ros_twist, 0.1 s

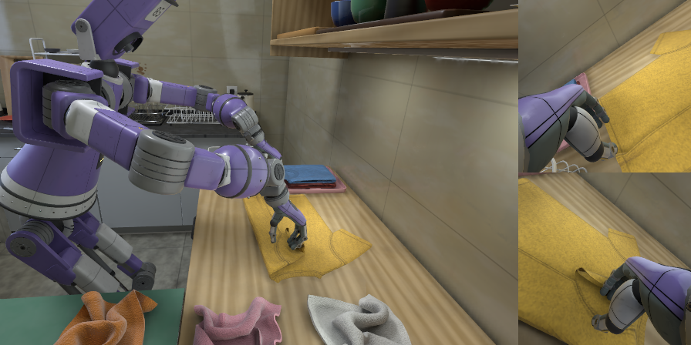R 561 -223 32, -22 -1 -97, 97 4 -22, 35, tips 15 22 124, 21 72 125, 4 72 125, -12 72 122. L 564 63 102, -10 0 -99, -99 -4 10, 35, tips 15 -22 124, 21 -72 125, 4 -71 126, -12 -72 122. Base. Camera 375 -909 528, 15 91 -38, 99 -15 4

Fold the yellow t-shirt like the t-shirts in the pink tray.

right_twist: {linear: {x: 0.079, y: 0.011, z: -0.008}, angular: {x: 0.04, y: -0.06, z: 0.00}}
right_gripper: {position: 0.035}
right_thumb: {thumb_x: 0.000, thumb_y: 0.000, thumb_z: 0.000}
right_index: {index_x: 0.000, index_y: 0.000, index_z: 0.000}
right_middle: {middle_x: 0.000, middle_y: 0.000, middle_z: 0.000}
right_ring: {ring_x: 0.000, ring_y: 0.000, ring_z: 0.000}
left_twist: {linear: {x: 0.000, y: 0.000, z: 0.000}, angular: {x: 0.00, y: 0.00, z: 0.00}}
left_gripper: {position: 0.035}
left_thumb: {thumb_x: 0.000, thumb_y: 0.000, thumb_z: 0.000}
left_index: {index_x: 0.000, index_y: 0.000, index_z: 0.000}
left_middle: {middle_x: 0.000, middle_y: 0.000, middle_z: 0.000}
left_ring: {ring_x: 0.000, ring_y: 0.000, ring_z: 0.000}
cmd_vel: {linear: {x: 0.000, y: 0.000}, angular: {z: 0.00}}
